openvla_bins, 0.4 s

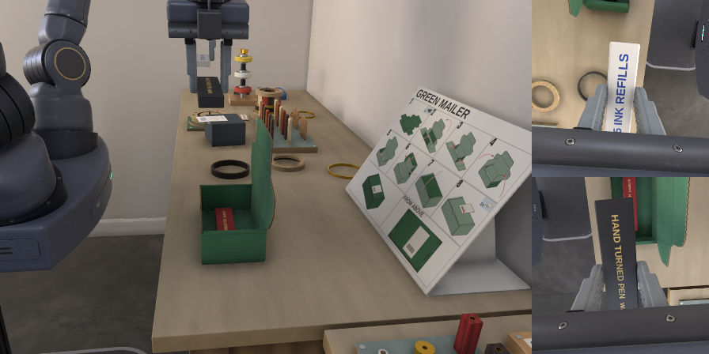R -87 -142 664, -6 86 51, 99 -3 16, 35. L -141 -272 968, -1 97 22, -99 2 -16, 29. Base. Camera 445, 4 -92 -39

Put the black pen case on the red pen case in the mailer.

128 128 128 129 128 128 74 128 128 128 128 128 128 60 109 73 125
